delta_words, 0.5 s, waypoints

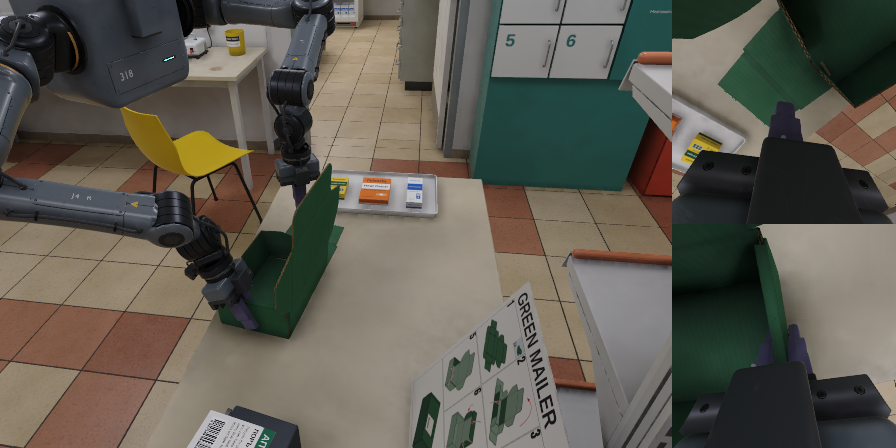R -194 691 649, 39 91 -13, -30 -1 -95, 13. L -107 602 936, 0 100 -3, -94 -1 -34, 0. Base. Camera 722, -2 58 82, 100 3 0

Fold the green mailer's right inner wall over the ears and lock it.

R left 1 down 13 near 1 tipaway 0 close 3 L right 13 down 14 away 35 ccw 9
